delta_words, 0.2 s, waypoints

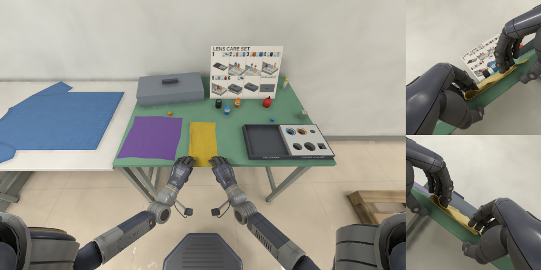R 46 665 343, -34 58 74, -25 -82 52, 29, tips 15 26 124, 21 70 125, 4 70 125, -13 67 122, -28 69 109. L -51 664 343, 35 58 74, -24 82 -52, 27, tips 15 -27 124, 21 -68 125, 4 -70 125, -12 -66 122, -28 -68 109. Base. Head 0 52. Camera 1498, 0 78 62, 100 0 0

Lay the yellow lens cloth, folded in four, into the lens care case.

R up 1 near 1 tipaway 0 close 7t500503500i500495500m500495500r500497500l500498500 L up 1 near 1 close 7t500498500i500505500m500504500r500502500l500501500 E500499
